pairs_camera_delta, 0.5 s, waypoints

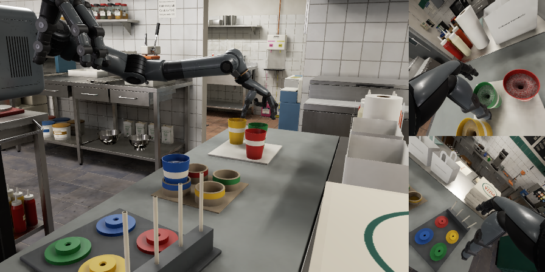R -213 -123 531, -1 96 26, 94 10 -33, 96, tips 17 -13 122, 29 106 123, 6 107 125, -18 107 121. L 198 -77 1241, -3 97 25, -100 -2 -3, 92, tips 17 8 123, 29 -101 125, 6 -101 125, -13 -40 66. Camera 392, 1 -96 -26

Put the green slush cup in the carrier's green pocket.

R: position x=+0 y=+0 z=+0 | L: position x=+5 y=+1 z=+7 rotation rx=+0.4 ry=-0.9 rz=-0.6 grip=-3 thumb thumb_x=+0 thumb_y=-3 thumb_z=+0 index index_x=-1 index_y=+3 index_z=+0 middle middle_x=+0 middle_y=+2 middle_z=+0 ring ring_x=+0 ring_y=+0 ring_z=-1
